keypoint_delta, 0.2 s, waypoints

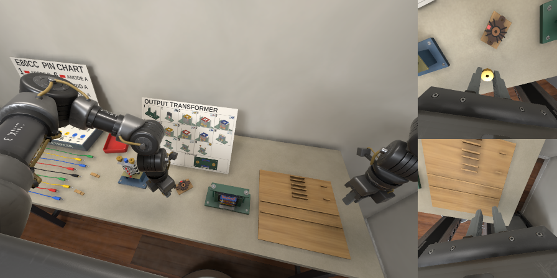R 443 547 239, 0 100 0, 98 0 22, 22. L -168 656 319, 0 100 0, 73 0 -68, 25. Base. Camera 738, 0 74 67, 100 0 0

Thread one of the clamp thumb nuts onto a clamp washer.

R500500500 L559472498490501511510501487 B500500500
